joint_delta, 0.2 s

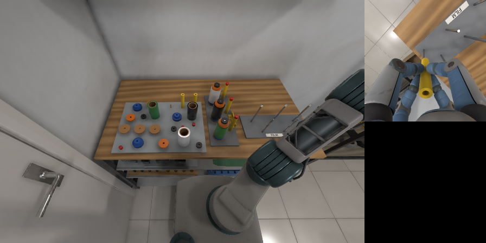R joints 45 9 32 58 1 90 -61, 441 -489 212, -1 1 -100, 100 10 0, 13, tips 0 -16 157, 16 0 157, 0 17 157, -16 0 157. Torso joints 546. Base. Head 2 55. Camera 12 164 687, 57 2 -82, 3 -100 0

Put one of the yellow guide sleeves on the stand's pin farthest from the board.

R528471502497485493523487t500509495i486500493m500485492r514500492 T499 B500500500
